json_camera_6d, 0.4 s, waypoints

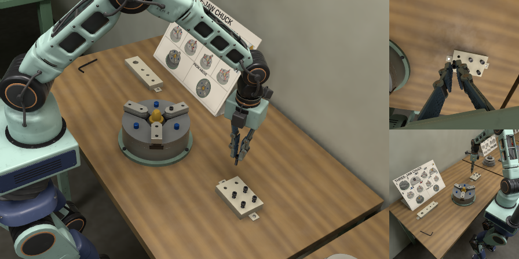R 121 61 1331, -7 74 67, 87 38 -33, 11. Base. Camera 1049, 8 -75 -66
{"arm": {"position": [0.121, 0.061, 1.331], "rotation": [0.494, -0.555, 0.669, 0.867, 0.375, -0.329], "gripper": 0.011}, "base": [0.000, 0.000, 0.000]}

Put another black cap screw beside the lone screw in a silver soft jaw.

{"arm": {"position": [0.088, -0.005, 1.340], "rotation": [-0.276, -0.658, 0.701, 0.958, -0.128, 0.257], "gripper": 0.000}, "base": [0.000, 0.000, 0.000]}
